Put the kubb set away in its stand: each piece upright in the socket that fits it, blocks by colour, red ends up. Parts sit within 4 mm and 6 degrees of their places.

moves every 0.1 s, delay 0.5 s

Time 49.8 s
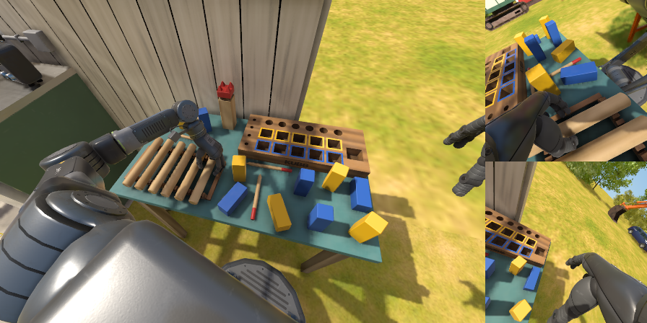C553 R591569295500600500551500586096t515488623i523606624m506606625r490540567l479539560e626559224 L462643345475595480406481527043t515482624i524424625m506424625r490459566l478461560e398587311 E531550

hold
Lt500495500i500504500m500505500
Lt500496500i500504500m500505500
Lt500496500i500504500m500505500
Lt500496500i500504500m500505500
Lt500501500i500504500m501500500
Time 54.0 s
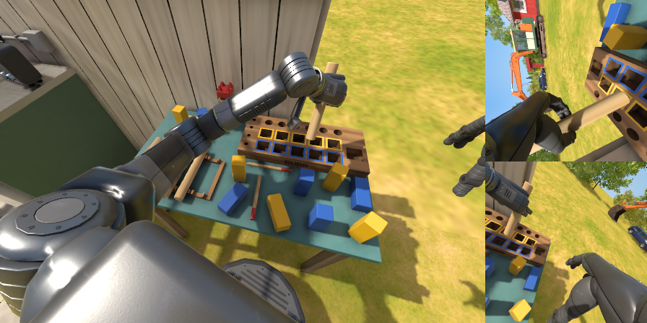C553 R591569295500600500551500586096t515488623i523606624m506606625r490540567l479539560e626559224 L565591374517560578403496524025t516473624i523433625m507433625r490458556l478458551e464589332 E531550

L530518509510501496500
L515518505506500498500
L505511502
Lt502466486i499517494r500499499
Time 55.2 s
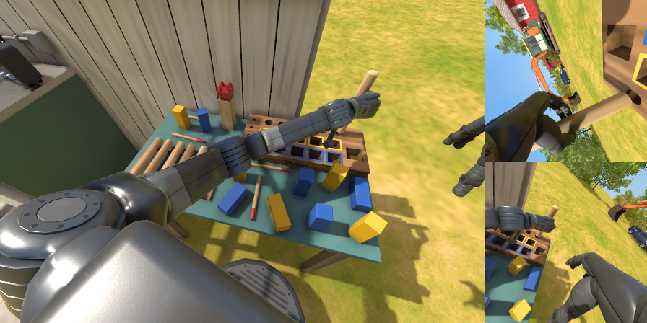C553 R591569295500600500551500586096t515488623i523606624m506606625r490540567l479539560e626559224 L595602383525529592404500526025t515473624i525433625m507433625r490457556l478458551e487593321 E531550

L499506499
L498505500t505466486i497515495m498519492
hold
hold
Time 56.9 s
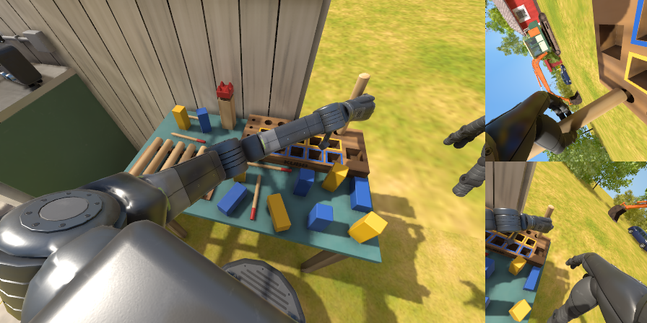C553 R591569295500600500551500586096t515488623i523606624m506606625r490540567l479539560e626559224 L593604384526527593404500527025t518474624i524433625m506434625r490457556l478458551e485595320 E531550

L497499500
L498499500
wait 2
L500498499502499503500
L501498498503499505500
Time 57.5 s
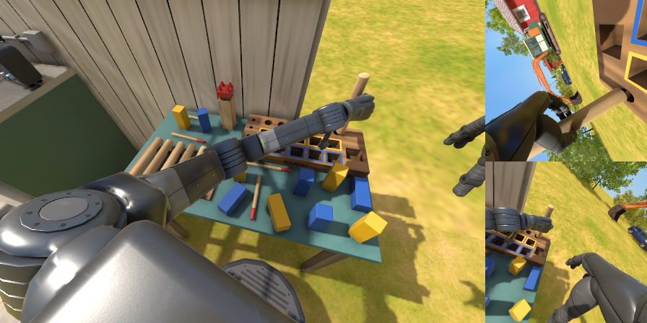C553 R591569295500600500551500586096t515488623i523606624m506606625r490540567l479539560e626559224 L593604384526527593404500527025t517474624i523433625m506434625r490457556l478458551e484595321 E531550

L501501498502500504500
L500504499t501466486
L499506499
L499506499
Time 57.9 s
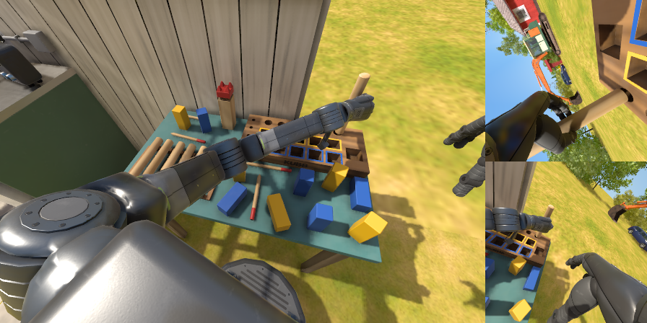C553 R591569295500600500551500586096t515488623i523606624m506606625r490540567l479539560e626559224 L593604384525527593404498527025t516474624i523433625m506434625r490457556l478458551e485595321 E531550

L499504500
hold
hold
hold
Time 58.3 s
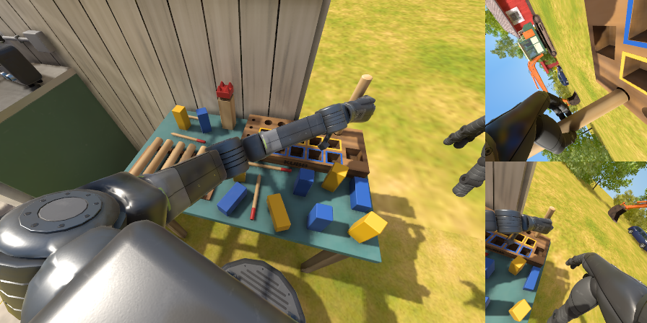C553 R591569295500600500551500586096t515488623i523606624m506606625r490540567l479539560e626559224 L594606384524526593404494527025t516474624i523433625m506434625r490457556l478458551e486595320 E531550

L498502499
L498507499
L499512499
L499514500t500466486
L499514500
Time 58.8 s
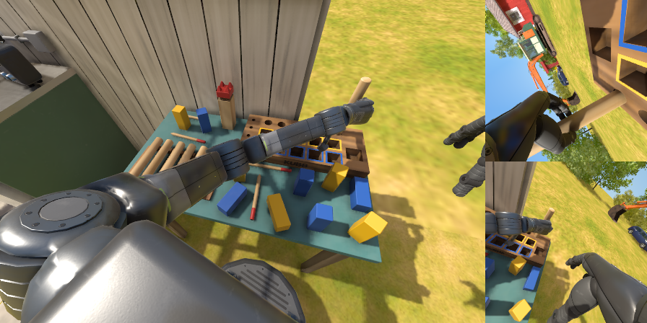C553 R591569295500600500551500586096t515488623i523606624m506606625r490540567l479539560e626559224 L594607384524526593404494527025t516474624i523433625m506434625r490457556l478458551e486595320 E531550

L498512499
L498507499
hold
hold
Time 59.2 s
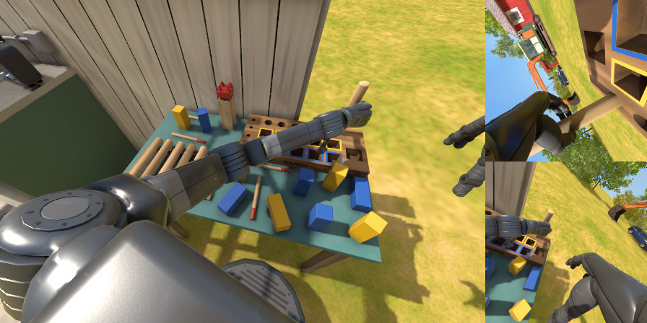C553 R591569295500600500551500586096t515488623i523606624m506606625r490540567l479539560e626559224 L594612384524526593404494527025t516474624i523433625m506434625r490457556l478458551e486597318 E531550

Lt500482495i499508498m500509497
L498498498t501500500i500501500m500501500
L495491489t500501500i500499500m500499500
L493482480t500501500i500498500m500498500
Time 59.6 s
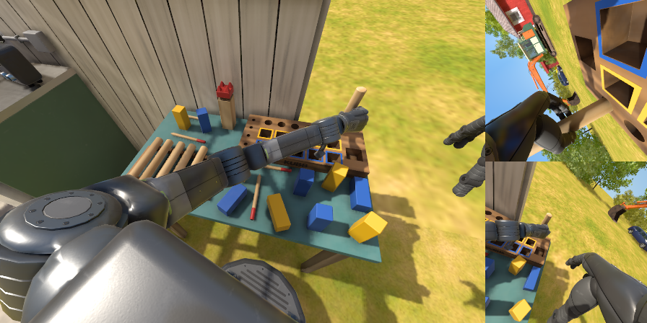C553 R591569295500600500551500586096t515488623i523606624m506606625r490540567l479539560e626559224 L594615384524526593404495527025t515474624i523433625m506434625r490457556l478458551e487599317 E531550

L491468478497499499500t499501500i500498500m500498500
L486461481494497499500t499502500i500497500m500498500
L472464484491496499500t500508500i500491500m500492500r500502504l501502503
L457476485488495499500t500507500i500493500l500501503
L447486486488494499500t500505500i500496500r500502507l501502505
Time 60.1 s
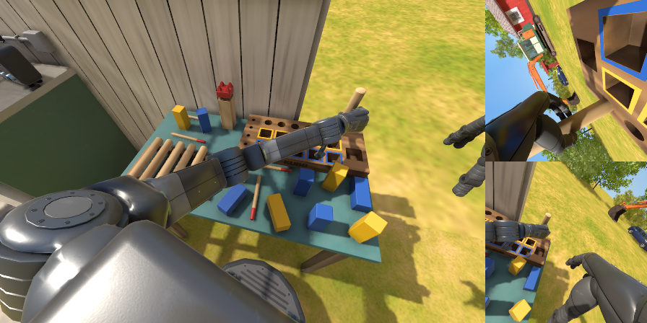C553 R591569295500600500551500586096t515488623i523606624m506606625r490540567l479539560e626559224 L592612380524526593404494527029t516476624i523432625m506432626r490457556l478458551e484600317 E531550

L444490486488494499500t500501500r500500504l500501503
L444493485488495499500r500500502
L445493485488495499500r500500502l500500502
L445493486488495499500
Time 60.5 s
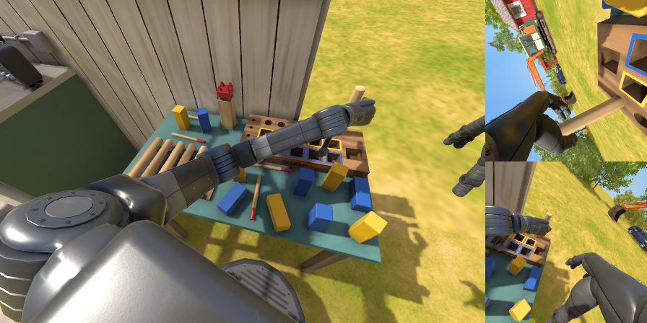C553 R591569295500600500551500586096t515488623i523606624m506606625r490540567l479539560e625559224 L582600373520537591403499522042t515482624i523424625m506425626r490459559l478460553e476601321 E531550

L444493486488495500500r500500502
L444494486488495500500r500500502l501500502
L444496486488494500500
L444498486488494500500
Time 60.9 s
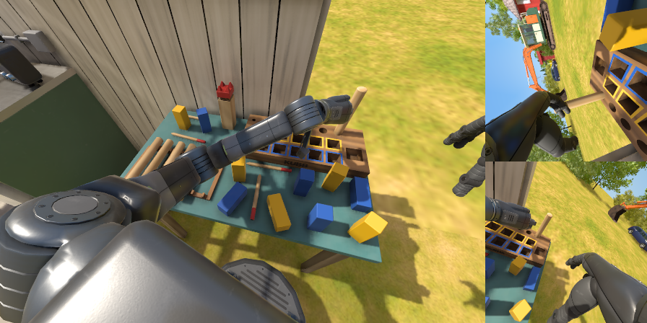C553 R591569295500600500551500586096t515488623i523606624m506606625r490540567l479539560e626559224 L559597366515551584401503515044t515483624i523424625m506424626r490459563l478461557e460604322 E531550

L445501486488495500500r500501501
L445506487488495499500
L445510487487495499500
L446514487487496500500
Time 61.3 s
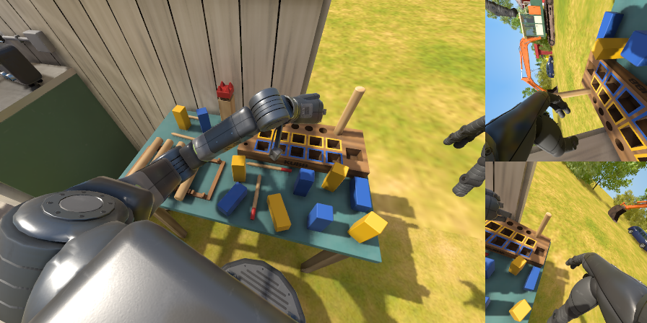C553 R591569295500600500551500586096t515488623i523606624m506606625r490540567l479539560e626559224 L537595360510564576400506508044t515483624i523424625m506424626r490459565l479461559e443605322 E531550

L448518487487496501500
L449522487488498502500
L450523487489501504500
L452523487493504506500e449475466
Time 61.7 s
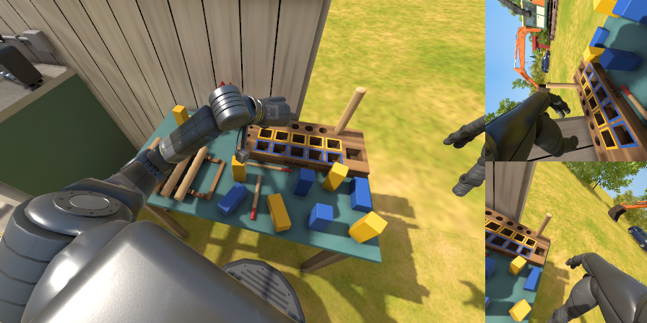C553 R591569295500600500551500586096t515488623i523606624m506606625r490540567l479539560e626559224 L514598354506576565400508501044t515483624i523424625m506424626r490460566l479461560e424603317 E531550

L453524487497507507500e459484459
L454525486500509507500e469498451
L452525486501509508500e476503448
L451526486502509508500
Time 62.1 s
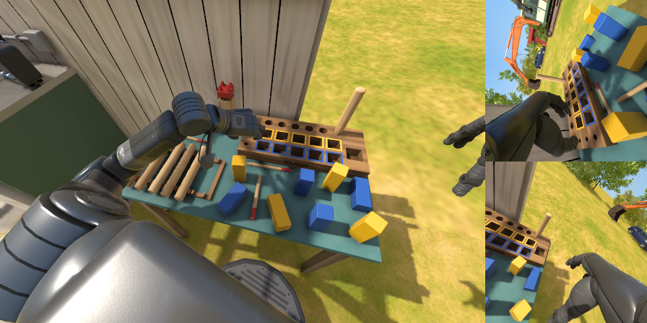C553 R591569295500600500551500586096t515488623i523606624m506606625r490540567l479539560e626559224 L493606348503586551400505498044t515483624i523424625m506424626r490460566l479461560e400596306 E531550

L450526486502510508500
L451526486502510508500
L453526487501509508500
L463525491501507506500
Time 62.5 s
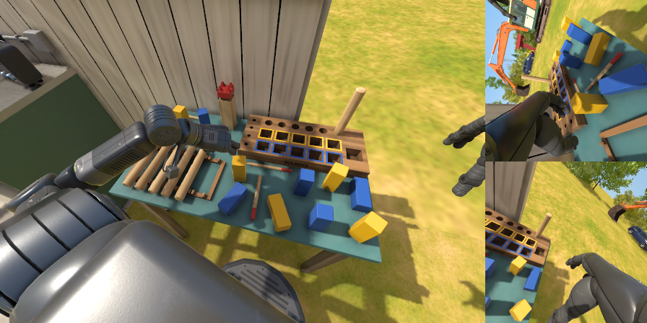C553 R591569295500600500551500586096t515488623i523606624m506606625r490540567l479539560e626559224 L474617343500587549401495509044t515483624i523424625m506424626r490460566l479461560e386593287 E531550

L474523496501505504500
L486515500
hold
hold
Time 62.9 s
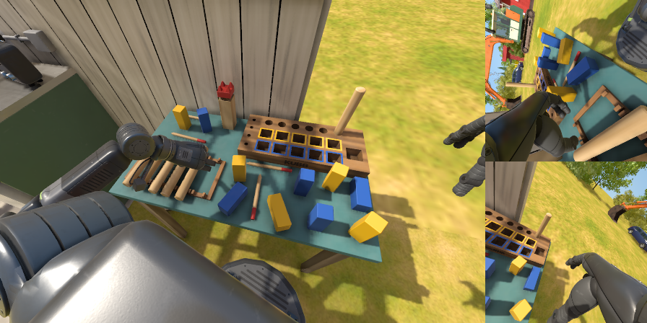C553 R591568295500600500551500586096t515488623i523606624m506606625r490540567l479539560e627559225 L454627338499585552404485523044t515483624i523424625m506424626r490460566l479461560e381593266 E531550

hold
hold
hold
L503500500
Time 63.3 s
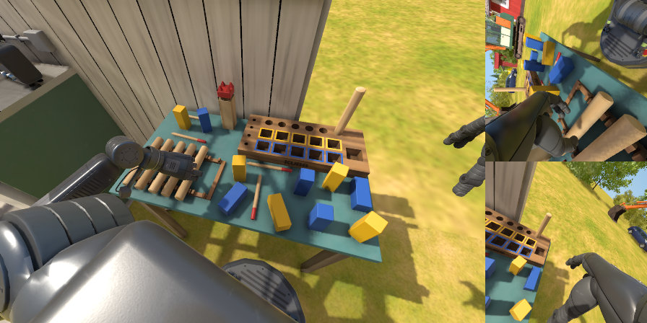C553 R591568295500600500551500586096t515488623i523606624m506606625r490540567l479539560e627559225 L447634337499585553405482527044t515483624i523424625m506424626r490460566l479461560e381593259 E531550

hold
hold
hold
L501508504499500501500
L500516508
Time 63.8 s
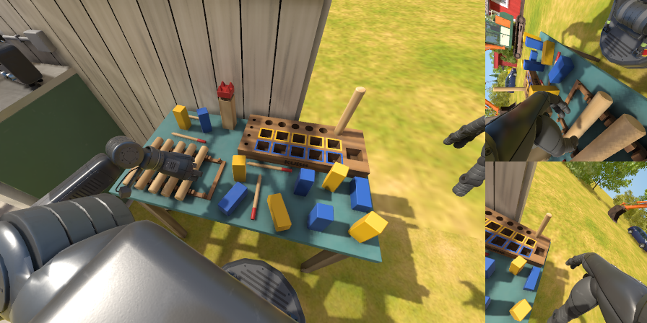C553 R591568295500600500551500586096t515488623i523606624m506606625r490540567l479539560e627559225 L447634337498585553405481527044t515483624i523424625m506424626r490460566l479461560e381593260 E531550

L500519510
L499517508
L499514506
L499510504
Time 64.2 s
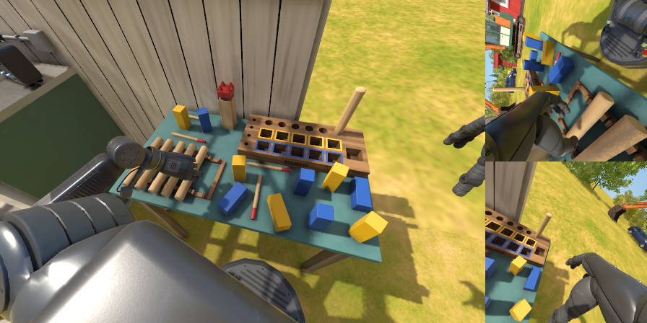C553 R591568295500600500551500586096t515488623i523606624m506606625r490540567l479539560e627559225 L447635337498585553406481527044t515483624i523424625m506424626r490460566l479461560e381593261 E531550

L500505502
hold
L501500500
hold
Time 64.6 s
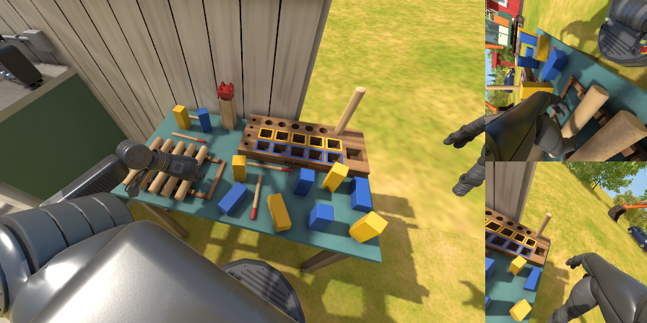C553 R591568295500600500551500586096t515488623i523606624m506606625r490540567l479539560e627559224 L447642341498585552406481527044t515483624i523424625m506424626r490460566l479461560e382594263 E531550

hold
Lt500495500i500505500m500506499
hold
Lt500495500
Lt500496500i500504500m500504500
Lt500496500i500504500m500504500
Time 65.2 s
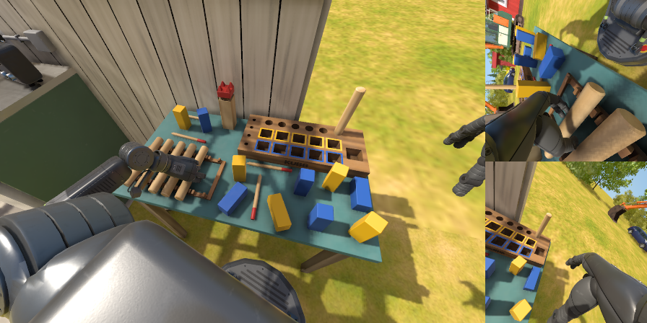C553 R591568295500600500551500586096t515488623i523606624m506606625r490540567l479539560e627559225 L447644341498585552406481527044t515483624i523424625m506424626r490460566l479461560e382595263 E531550

Lt500496500i500504500m500504500
Lt500498500i500504500m500504500
Lt500501500i500504500m500499500
Li500502500
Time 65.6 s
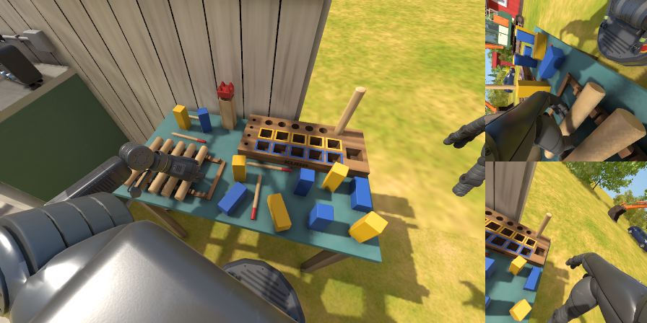C553 R591568295500600500551500586096t515488623i523606624m506606625r490540567l479539560e627559225 L447644341498585552406481527033t515478625i523429625m506430625r490460566l479461560e382595263 E531550

Lt501485497i500505499m500506498r500500499l500500499
Lt502470490i499511496m500513495r500500497l500500497
Lt503467488i498514495m500515494
L501492500i498515495r500500497
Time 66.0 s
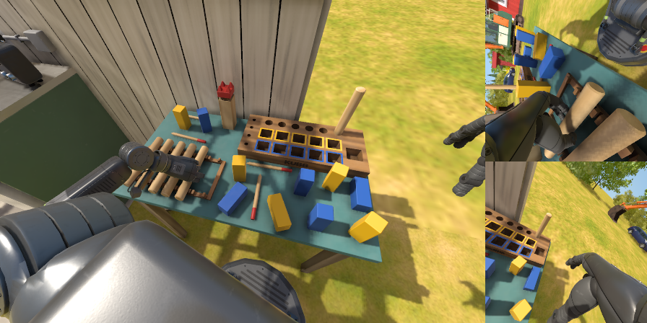C553 R591568295500600500551500586096t515488623i523606624m506606625r490540567l479539560e627559225 L447644341498585552406481527029t515477625i523433625m506433625r490460566l479461560e382595263 E531550

L502478500t503469488i498516495m499516494r500500497l501499498
L509469503497497498500t503468488m499517494r500500497l501499498
L522466509493493495500t503468487i497517494m499517493r500500497l501499498
L533468514490490493500t503465485i497518494m499518492r500500497l500500498
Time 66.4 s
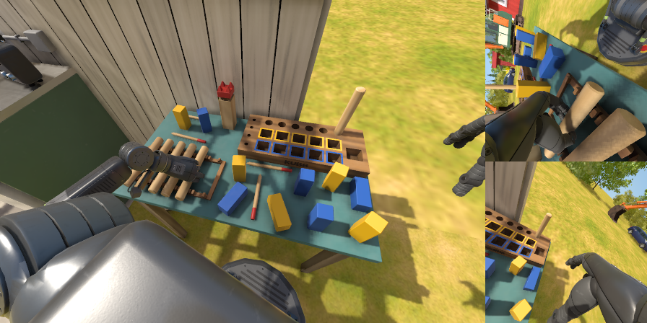C553 R591568295500600500551500586096t515488623i523606624m506606625r490540567l479539560e627559224 L447644341498585552406481527025t516473624i524434625m506433625r490460564l479460557e382595263 E531550

L539471516488488492500l500500498
L540474516487488491500r500499497l500500498
L540474516487487490500l500499498
L539474516488487490500e514491542
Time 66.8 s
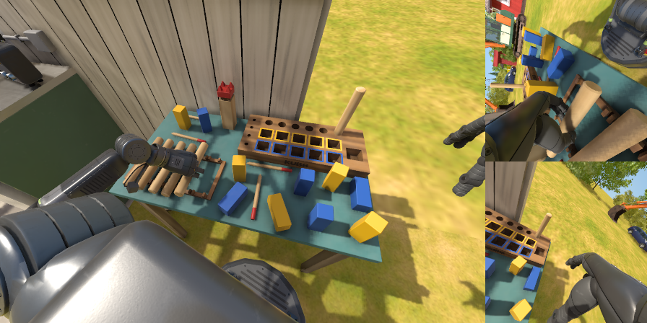C553 R591568295500600500551500586096t515488623i523606624m506606625r490540567l479539560e627559225 L451634343498588548404485523024t516473624i524434625m506433625r490460561l479460555e381593269 E531550

L539474516488487491500e516494539
L539474516488487490500r499499499l500499499e521499537
L539474516487488490500e526506533
L539474516487488490500e531513530
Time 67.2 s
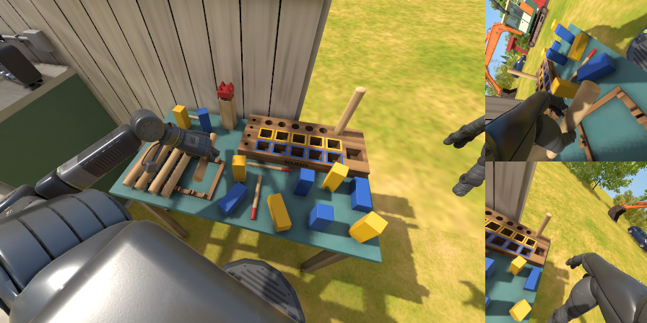C553 R591569295500600500551500586096t515488623i523606624m506606625r490540567l479539560e626559224 L467623348502595532400500508024t516473624i524434625m506433625r491459557l479459552e384588288 E531550

L540474516488487490500m500518492r500498500
L539475515488487491500
L539474515488488491500
L539476515488488490500
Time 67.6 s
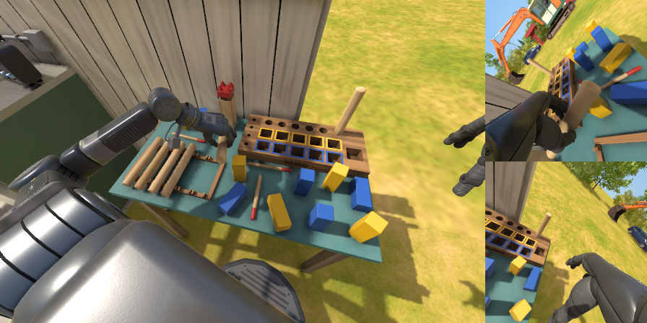C553 R591568295500600500551500586096t515488623i523606624m506606625r490540567l479539560e626559224 L482613354510598515401512489024t516473624i524434625m506433625r490459556l478458551e393588304 E531550

L539480515488487490500
L539484515488487491500
L540487516488487491500
L541491516488487491500
